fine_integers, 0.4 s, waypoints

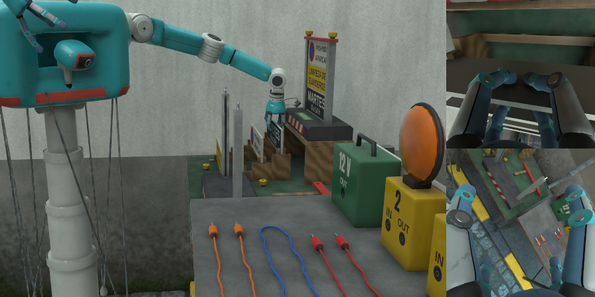R 340 -118 1296, 13 78 -61, 98 -19 -3, 126, tips 0 -73 123, 72 0 123, 0 72 123, -72 0 123. L 164 822 878, -17 11 -98, 97 19 -15, 16, tips 0 14 123, 16 0 123, 0 -15 123, -14 0 123. Base. Camera 1538 -579 1300, -75 61 -25, 64 77 0
34007,-11841,129616,-18574,-15119,-8829,12610,0,-7256,12322,7237,0,12328,0,7237,12328,-7239,0,12327,16429,82221,87782,-18809,-22529,319,1616,0,1445,12321,1581,0,12308,0,-1511,12317,-1440,0,12314,0,0,0

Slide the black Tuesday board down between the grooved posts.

33997,-11846,129617,-18573,-15121,-8834,12610,0,-7253,12323,7235,0,12329,0,7235,12329,-7235,0,12329,16406,82207,87946,-18812,-22527,312,0,0,1094,12282,849,0,12224,0,-976,12195,-981,0,12162,-4,0,3
